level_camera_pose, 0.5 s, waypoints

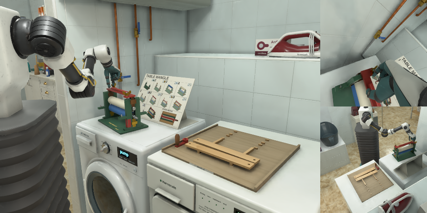R -300 227 1396, 0 100 1, 23 -1 97, 24, tips 15 19 124, 15 74 125, 7 43 74, -10 40 66, -22 39 60. Base. Camera 1306, -1 26 97, 100 2 0
R425557599500600501523499597024t500500500i500500500m500500500r500500500l500500500 B500500500

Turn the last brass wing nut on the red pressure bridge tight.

R422557600500600501523499597025i500501501m500500499
